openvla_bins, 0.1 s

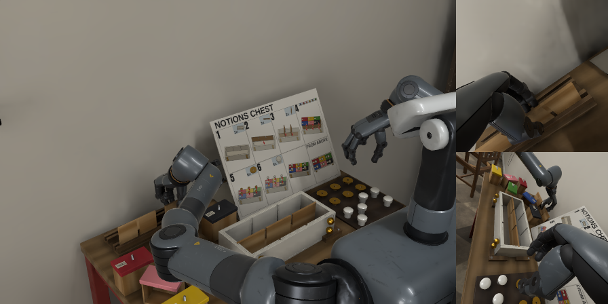R 373 17 1423, -1 87 49, -100 2 -7, 43, tips 17 17 124, 26 77 125, 6 77 124, -13 40 67. L -153 148 1478, 0 86 50, 65 38 -65, 26, tips 17 -25 124, 25 -68 125, 6 -68 125, -13 -40 67. Base. Camera 936, 0 -87 -50

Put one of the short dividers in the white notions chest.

128 128 128 128 128 128 115 128 128 128 128 128 128 128 128 128 128 128 128 128 128 128 128 128 128 42 128 128 128 128 128 128 128 128 128 128 128 128 128 128 128
